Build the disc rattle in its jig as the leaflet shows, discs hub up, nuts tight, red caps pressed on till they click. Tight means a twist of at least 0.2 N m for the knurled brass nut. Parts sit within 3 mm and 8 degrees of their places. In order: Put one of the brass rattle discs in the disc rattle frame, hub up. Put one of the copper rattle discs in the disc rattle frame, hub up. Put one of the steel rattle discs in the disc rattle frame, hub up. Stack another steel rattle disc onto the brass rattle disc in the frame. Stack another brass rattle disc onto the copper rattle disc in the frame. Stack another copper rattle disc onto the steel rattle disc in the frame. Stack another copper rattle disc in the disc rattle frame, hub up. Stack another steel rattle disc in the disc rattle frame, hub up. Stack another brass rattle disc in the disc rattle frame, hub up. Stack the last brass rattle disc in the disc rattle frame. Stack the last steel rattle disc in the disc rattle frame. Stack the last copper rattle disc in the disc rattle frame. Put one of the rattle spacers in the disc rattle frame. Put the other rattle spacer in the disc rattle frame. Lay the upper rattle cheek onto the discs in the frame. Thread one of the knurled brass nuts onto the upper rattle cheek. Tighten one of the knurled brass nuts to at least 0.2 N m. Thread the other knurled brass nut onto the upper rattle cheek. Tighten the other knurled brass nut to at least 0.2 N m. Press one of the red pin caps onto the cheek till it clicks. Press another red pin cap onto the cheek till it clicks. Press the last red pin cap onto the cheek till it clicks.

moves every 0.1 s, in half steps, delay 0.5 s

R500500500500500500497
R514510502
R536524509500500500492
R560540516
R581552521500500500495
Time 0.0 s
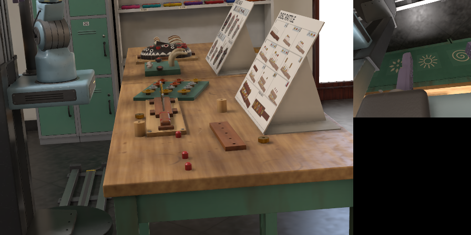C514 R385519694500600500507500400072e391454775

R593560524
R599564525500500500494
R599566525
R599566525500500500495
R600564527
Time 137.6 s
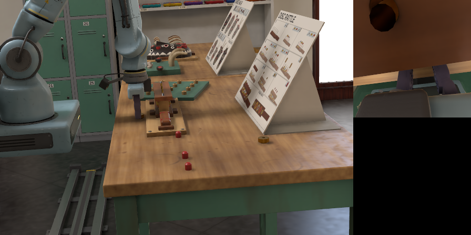C514 R467600658500600500509500400025e448470661

R498464538500404500500
R507464541500402500500
R515468538500400500500
R520474532500400500500e489494491
R525478529500402500500
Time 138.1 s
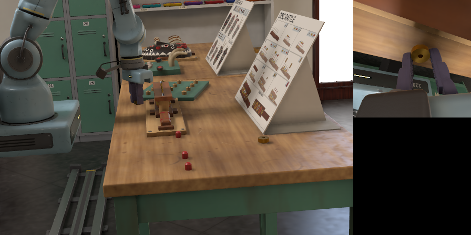C514 R465592664500600500564500423025e439464662

R528480529500402500500
R533480528500402500500
R535482529501402502500
R536482531501402502500
R535484529500402500500
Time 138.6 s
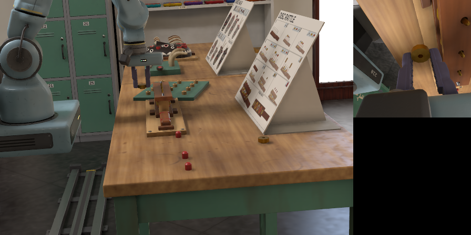C514 R468583674500600500600500506025e432461660

R533486526500402500500
R531490522500402500500
R531494522501406502500
R529500524501414502500
R523510518500430500500
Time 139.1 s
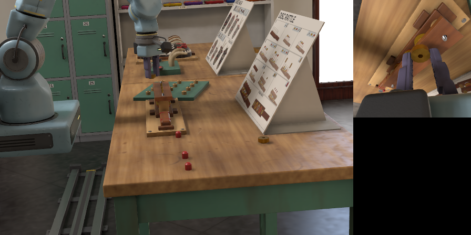C514 R478578683500600500547500588025e436462655

R513518511500450500500e537522479
R506514505502474499500e527516479
R503506500
hold
hold
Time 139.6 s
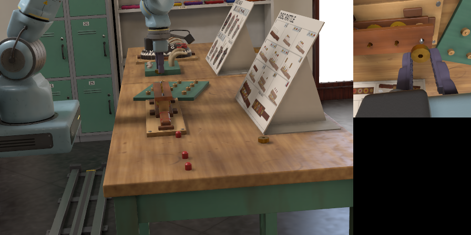C514 R486577689500600500468500595025e444467651

R497512500
R493522500
R494524499
R499516498
R500508500
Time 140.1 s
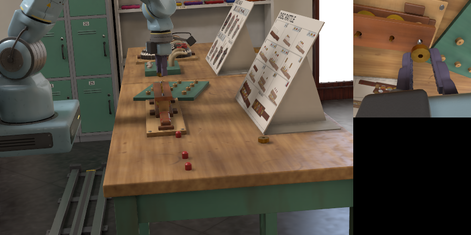C514 R486579689501600500457500590025e447469648

R500508500498500501500
hold
hold
R500502500
R500496500
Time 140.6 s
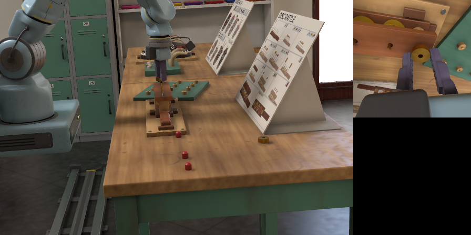C514 R485583689501600501457500590025e450470649

R500490500
R500486500
hold
R500496500
hold
hold
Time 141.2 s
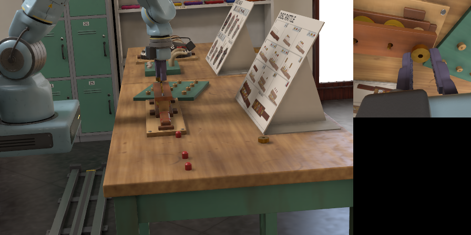C514 R485582689500600500457500590025e449470649

R502508499
R503514500
R503514500
R500510500
R499506498
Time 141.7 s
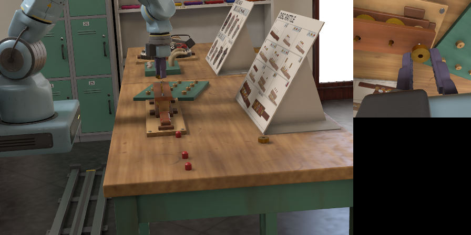C514 R485580689500600500457500590025e448469648

hold
hold
R496502498500524500500
R495502496500550500500
R492502496500574500500
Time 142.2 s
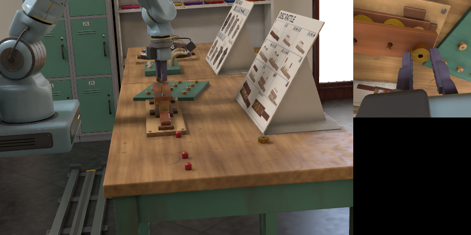C514 R486583689500600500457500591025e450470649

R490502497500590500500
R489502498500598500500
R488502501500598500500
R490502503498598501500
R489502505498598501500
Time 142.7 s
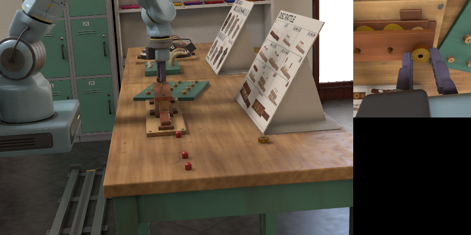C514 R485583689500600500489500599025e448469651

R490502507499600498500
R493502507499596498500
R496502508500582500500
R497502507500562500500
R498502504500534500500
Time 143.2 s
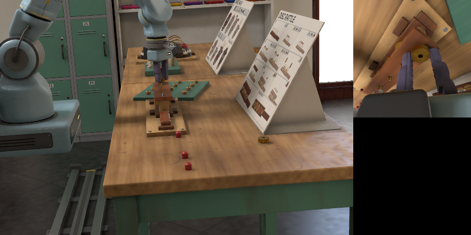C514 R482583689500600500573500569025e444467659

R501502502500512500500
hold
hold
R500502503500526500500
R500502507500558500500
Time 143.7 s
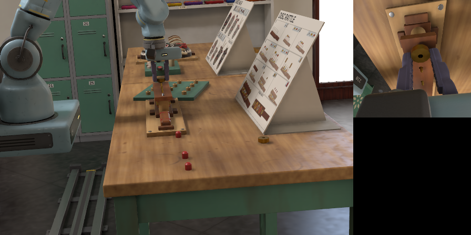C514 R481583690500600500599500510025e441466665

R500502510500586500500
R503502510500604500500e486502542
R505502511500610500500
R508502511500612500500
R509502509500612500500
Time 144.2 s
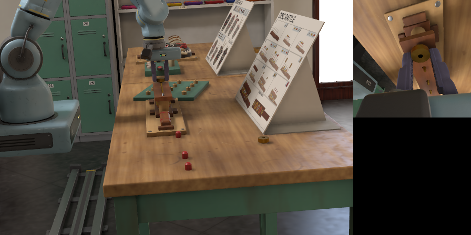C514 R481583691500600500599500488025e440465667

R510502507500614500500
R513502505500614500500
R514502502500612500500
R513502498500612500500
R512502496500612500500
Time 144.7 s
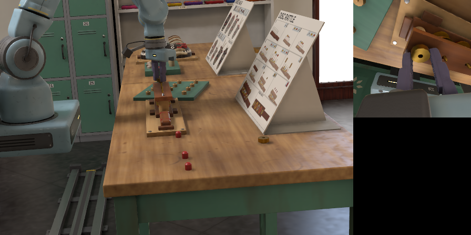C514 R481583694500600500543500410025e436466678

R511502495500612500500
R510502493500614500500
R509502491500614500500
R506502488500612500500e486520546
R504502488500612500500e486522549
